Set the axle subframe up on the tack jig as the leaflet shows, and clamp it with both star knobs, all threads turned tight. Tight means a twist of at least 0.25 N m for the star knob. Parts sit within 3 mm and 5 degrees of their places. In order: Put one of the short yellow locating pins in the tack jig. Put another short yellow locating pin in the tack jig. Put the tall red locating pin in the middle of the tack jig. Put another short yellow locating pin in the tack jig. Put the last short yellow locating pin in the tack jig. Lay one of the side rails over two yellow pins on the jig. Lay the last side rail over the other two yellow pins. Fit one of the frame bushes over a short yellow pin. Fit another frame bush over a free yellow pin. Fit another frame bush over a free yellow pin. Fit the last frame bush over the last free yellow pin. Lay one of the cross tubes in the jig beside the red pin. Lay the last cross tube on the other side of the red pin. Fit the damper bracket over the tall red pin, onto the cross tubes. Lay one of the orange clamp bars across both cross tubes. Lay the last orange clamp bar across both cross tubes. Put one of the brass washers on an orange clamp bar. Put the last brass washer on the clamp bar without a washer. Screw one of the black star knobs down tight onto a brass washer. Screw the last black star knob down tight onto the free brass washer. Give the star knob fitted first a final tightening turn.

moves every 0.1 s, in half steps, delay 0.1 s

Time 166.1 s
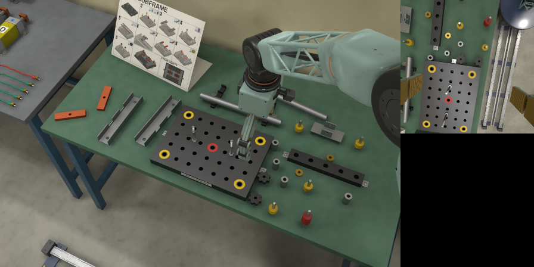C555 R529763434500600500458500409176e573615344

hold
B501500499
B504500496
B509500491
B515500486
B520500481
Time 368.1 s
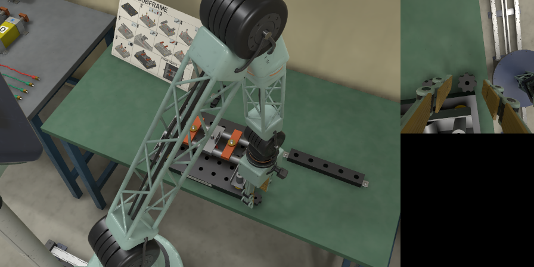C555 R532828417500600500434500425069e513628403

R500524500
R500512500
R500504500
hold
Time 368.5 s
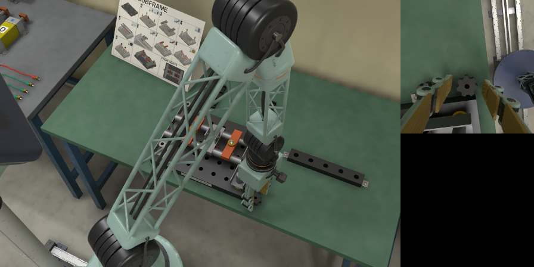C555 R532833417500600500434500425069e517632407

R500500500500500500464
hold
hold
hold
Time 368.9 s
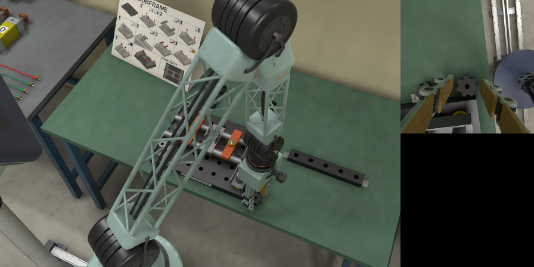C555 R532833417500600500434500425055e517632407

hold
hold
hold
hold
R500480500
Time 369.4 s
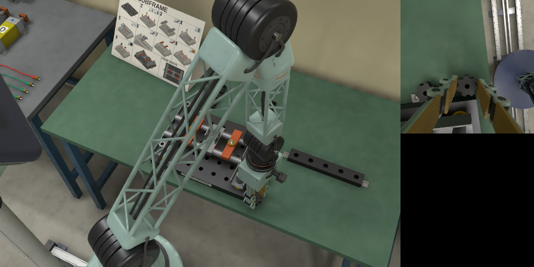C555 R532833417500600500434500425044e517632407

R498456500
R496426502500496500500
R499410508500492500500
R493400515498484502500
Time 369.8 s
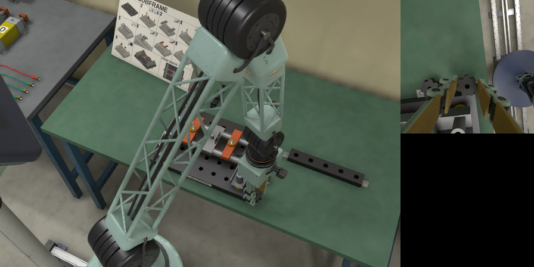C555 R532824418501600500435501424044e509625401

R490402529500474502500
R479418548498458502500
R472438562500442502500
R469462572500432502500
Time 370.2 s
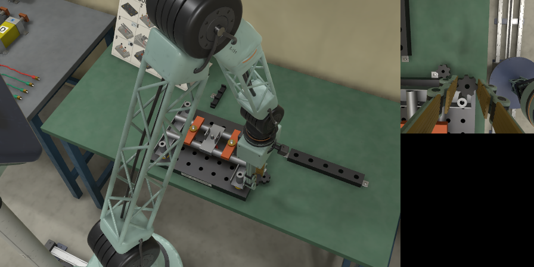C555 R529804423501600500451500413044e489613391

R469478574500428504500
R467490576502428504500
R467496574502428504500
R467498574504428504500
